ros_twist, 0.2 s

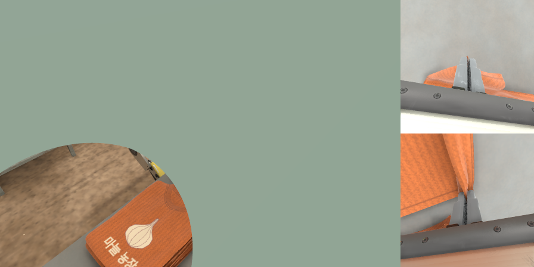R 641 -261 60, 26 0 -97, 97 1 26, 3. L 724 259 176, 56 0 -83, 0 -100 0, 3. Base. Camera 1026 -763 750, -58 60 -56, 75 66 -8

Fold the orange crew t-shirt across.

right_twist: {linear: {x: 0.000, y: 0.000, z: 0.002}, angular: {x: 0.01, y: -0.03, z: 0.00}}
right_gripper: {position: 0.004}
left_twist: {linear: {x: -0.055, y: -0.001, z: 0.002}, angular: {x: 0.00, y: 0.00, z: 0.00}}
left_gripper: {position: 0.003}
cmd_vel: {linear: {x: 0.000, y: 0.000}, angular: {z: 0.00}}
